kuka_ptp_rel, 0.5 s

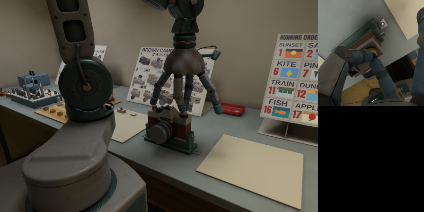R joints -38 73 -12 130 0 63 135, 395 -42 146, 0 0 -100, -99 -17 0, 0, tips 0 -10 158, 98 0 156, 0 10 158, -97 0 156. Torso joints 531. Base. Camera -90 -313 350, 75 56 -35, 59 -81 -3

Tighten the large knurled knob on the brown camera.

PTP_REL {A1 -0.78, A2 1.11, A3 0.71, A4 -0.68, A5 -0.28, A6 0.37, A7 22.85}
GRIP(0.0)
